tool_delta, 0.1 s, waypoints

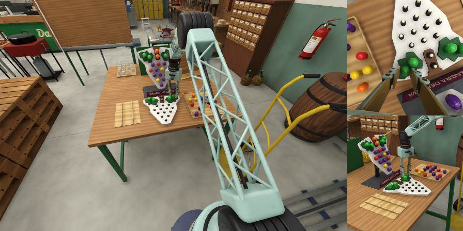R 1 703 992, 0 100 0, -95 0 32, 39. Camera 1591, 0 70 71, 100 0 0

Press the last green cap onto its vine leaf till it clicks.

R500500497500499499500
